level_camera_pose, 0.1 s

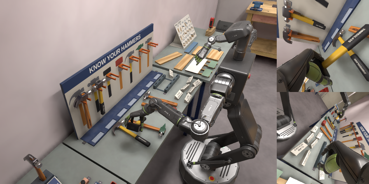R 514 985 1640, -29 94 19, -53 0 -85, 17, tips 15 25 124, 16 69 125, 6 44 75, -10 40 66, -21 39 60. L -45 1003 906, -23 88 -42, 87 -1 -49, 67, tips 16 3 125, 21 -63 126, 4 -95 126, -12 -93 122, -28 -89 109. Base. Camera 1186, -1 62 78, 100 2 0
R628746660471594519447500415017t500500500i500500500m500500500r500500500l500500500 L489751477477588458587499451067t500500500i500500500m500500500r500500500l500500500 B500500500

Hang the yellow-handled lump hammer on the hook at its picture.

R629746660471594519447500415017r500500499 L488746481468585458578499438051t498473501i500522491m501510499r501507500l501502500
